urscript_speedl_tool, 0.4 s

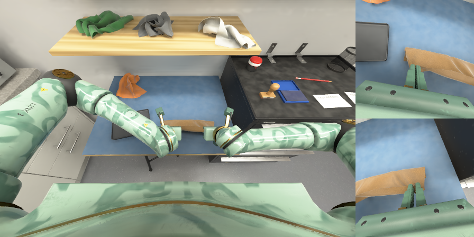R 154 488 246, -1 81 59, 100 1 1, 7. L -42 489 247, 0 81 59, 100 0 0, 2. Base. Head 0 58. Camera 1381, 0 85 53, 100 0 0

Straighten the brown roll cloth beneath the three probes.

speedl(in_tool([-0.058, 0.000, 0.016, 0.00, 0.00, 0.00]), a=5) # right
rq_move(241) # right
speedl(in_tool([-0.056, 0.000, 0.014, 0.00, 0.00, 0.00]), a=5) # left
rq_move(242) # left
set_base([0.000, 0.000, 0.000])
set_head([0.00, 0.00])
